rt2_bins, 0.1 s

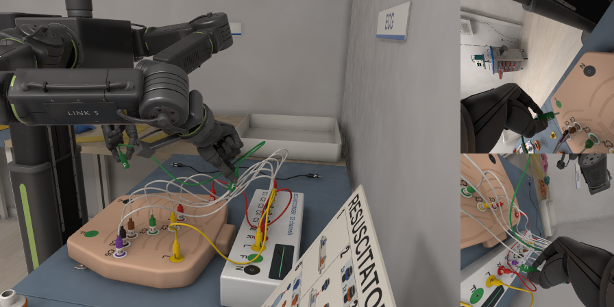R 531 -336 196, 55 10 -83, -15 99 2, 2, tips 13 29 105, 13 49 105, 6 37 53, -8 36 47, -18 35 43. L 268 -238 179, 34 -59 -74, 94 27 22, 2, tips 14 -27 104, 13 -47 106, 6 -37 53, -8 -36 47, -18 -35 43. Base. Camera 661 -945 431, -20 93 -30, 98 22 0

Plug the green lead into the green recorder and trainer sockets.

0 136 122 119 129 116 128 255 128 128 128 128 128 128 128 128 128 128 128 128 128 128 128 123 114 118 119 135 138 255 128 128 128 128 128 128 128 128 128 128 128 128 128 128 128 128 128 128
